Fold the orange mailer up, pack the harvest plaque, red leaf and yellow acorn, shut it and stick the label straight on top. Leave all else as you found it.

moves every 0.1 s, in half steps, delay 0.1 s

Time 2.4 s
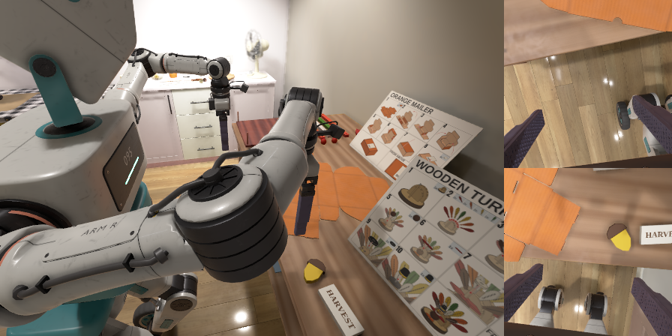C534 R523609358500600500515500401128e495544288 L472613460500600500515500401128e400546482

hold
B500500503
B500500509
B499500518
B499500528
R499500502 L499500502 B498500538
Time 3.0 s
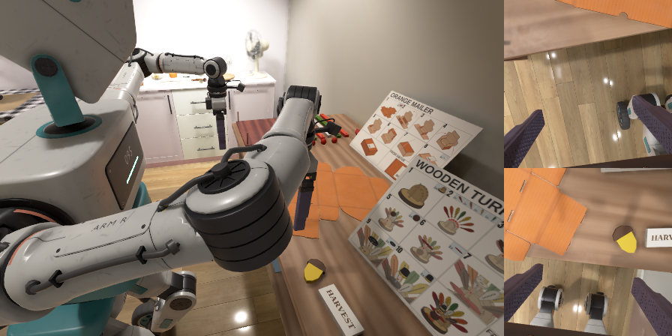C534 R522609364500600500520500402128e498544293 L466613463500600500520500402128e393546482

L499500502 B498500546
R499500502 B498500553
L497500500 B498500560
R500500503 B497500566
B497500571
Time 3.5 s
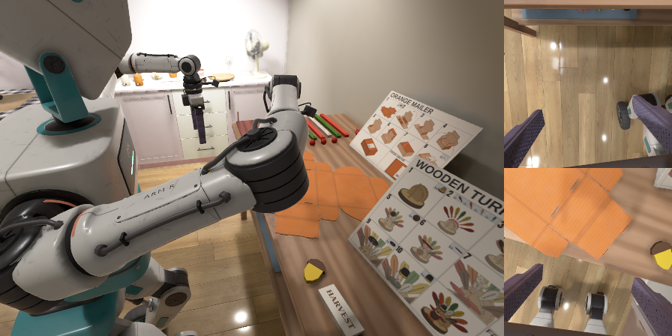C534 R514609389500600500540500408128e505544315 L438613474500600500540500408128e363547477

B497500575
B497499578
B496499580
B496500581
B497500581
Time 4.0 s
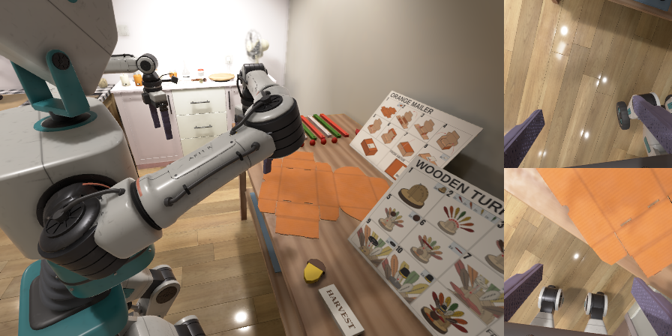C534 R495609420500600500565500424128e508544347 L397613479500600500565500424128e324547460

B497500579
B497500576
B497500572
B497499567
B498499562
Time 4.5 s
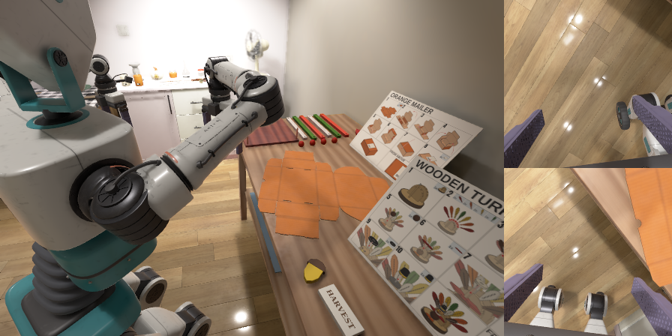C534 R469609444500600500584500446128e502544377 L359613473501600500584499445128e294547434

B498500555
B498500548
R501500498 B498500540
B499500531
L502500501 B499500521
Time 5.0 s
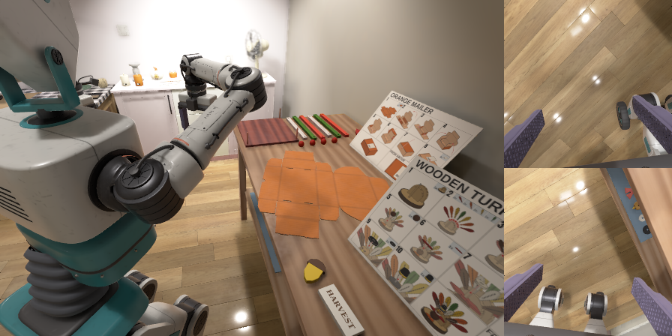C534 R451609453500600500592500461128e495544393 L337613463500600500592500461128e280547414

B500500512
R503500500 L503500500 B501500505
B507500505
L502500501 B515500511
B525501519
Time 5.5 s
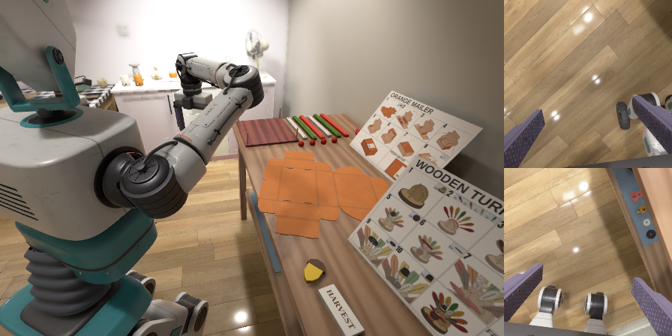C534 R448609458500600500593500464128e495544399 L334613464500600500593500464128e279546413

B534501525
R498500503 L497500500 B542501530
R499502502 B549501536
B556502541
B561503544
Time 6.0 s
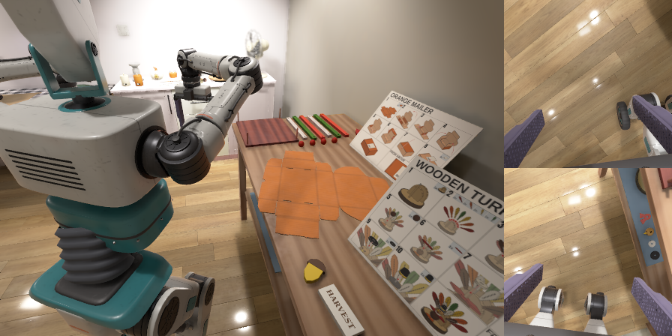C534 R441609486500600500597500476128e494544434 L327613478500600500597500476128e279547421

R499500502 B564503547
L500502500 B566503549
B568503551
B569503551
B568503550
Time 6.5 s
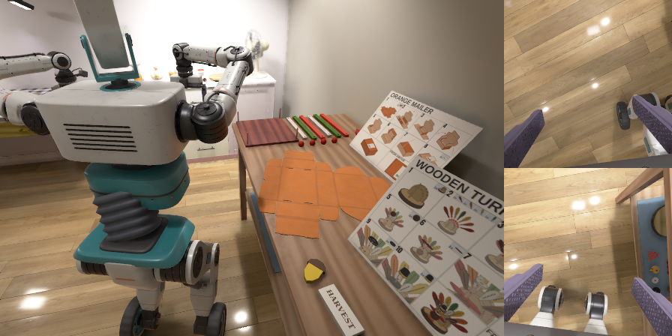C534 R424609527500600500600500494128e486544486 L314613498500600500600500494128e277547432

B566503548
B562503545
B557503542
B551502538
B545501533
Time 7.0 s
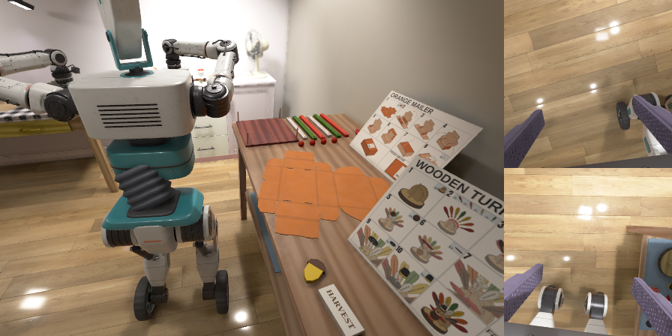C534 R402609561500600500599500511128e470544530 L298613514500600500599500511128e273547443

B538501528
B529501522
B520500515
R503498500 L501498498 B511500508
B503500501
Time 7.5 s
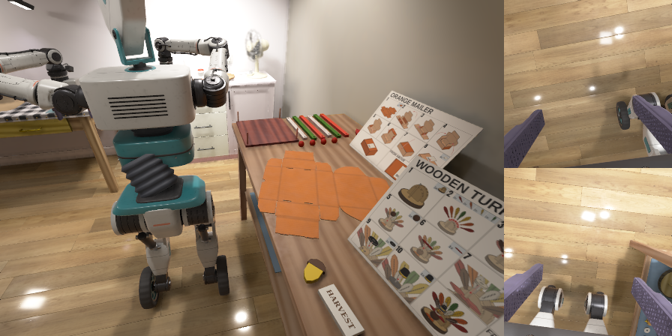C534 R391609574500600500598500518128e461544549 L291613520500600500598500518128e271546447

R501500498 B500500495
L500500500 B499500488
B500500482
B500500476
B501500470
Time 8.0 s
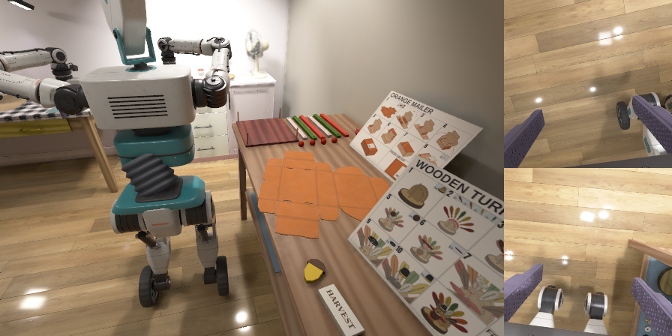C534 R397609575500600500599500513128e467544545 L295613525500600500599500513128e271546454

R502500501 L502500501 B501500464
R502500501 B500500458
B500500453
B500500448
B500500443
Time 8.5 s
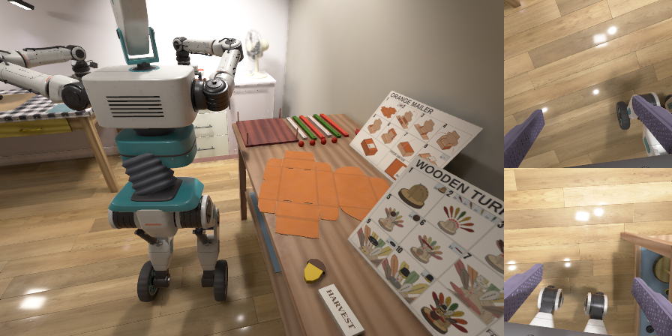C534 R418609575500600500600500497128e481544534 L309613543500600500600500497128e273546477

B500500438
R501500498 B500500434
L502500501 B500500430
B500500427
B500500424
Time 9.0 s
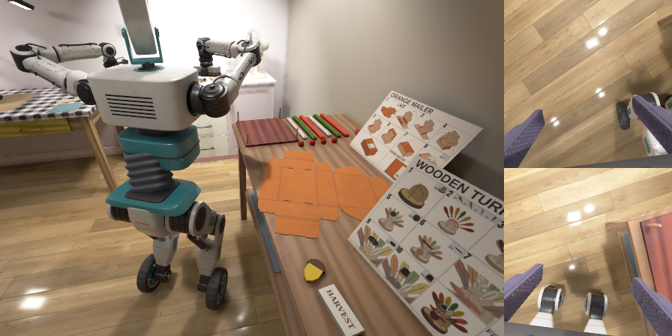C534 R449609568500600500596500472128e500544513 L335613565500600500596500471128e284545510

B500500421
R501500498 B500500419
B500500417
B500500416
B500500415
